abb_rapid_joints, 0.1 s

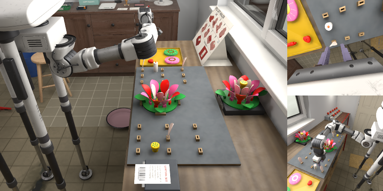R joints 9 103 -84 105 104 -93 99, 581 337 135, -1 -2 -100, -4 -100 2, 35. Torso joints 533. Base. Camera 628 -945 733, -4 82 -57, 100 3 -3
MoveAbsJ [9.0,102.5,-84.1,104.8,104.4,-93.2,99.3], vmax, fine, tool0;
g_MoveTo 35.0;
Set_torso [533.1];
Set_base [0.0,0.0,0.0];

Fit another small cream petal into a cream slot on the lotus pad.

MoveAbsJ [7.7,102.1,-84.9,104.2,103.5,-92.3,97.4], vmax, fine, tool0;
Set_torso [531.7];
Set_base [0.1,0.0,0.0];
